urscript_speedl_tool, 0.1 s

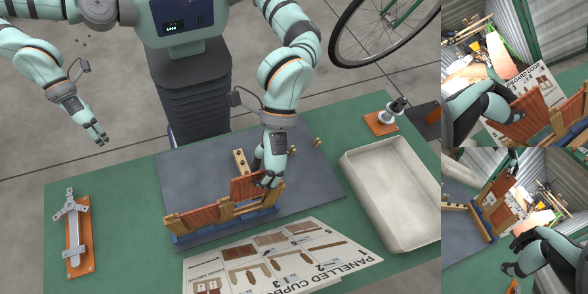R -311 551 323, 12 98 -16, 59 -20 -78, 29, tips 13 19 104, 18 60 105, 4 60 106. L 64 484 183, -29 95 -11, -26 3 96, 7, tips 13 -29 105, 18 -49 105, 3 -49 105. Base. Camera 832, -1 89 46, 100 2 0

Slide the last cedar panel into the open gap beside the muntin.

speedl(in_tool([0.000, 0.000, 0.000, 0.00, 0.00, 0.00]), a=5) # right
rq_move(163) # right
set_thumb([0.000, 0.000, 0.000]) # right
set_index([0.000, 0.000, 0.000]) # right
set_middle([0.000, 0.000, 0.000]) # right
speedl(in_tool([-0.044, 0.003, 0.133, 0.00, 0.00, 0.00]), a=5) # left
rq_move(255) # left
set_thumb([0.000, 0.000, 0.000]) # left
set_index([0.000, 0.000, 0.000]) # left
set_middle([0.000, 0.000, 0.000]) # left
set_base([0.000, 0.000, 0.00])
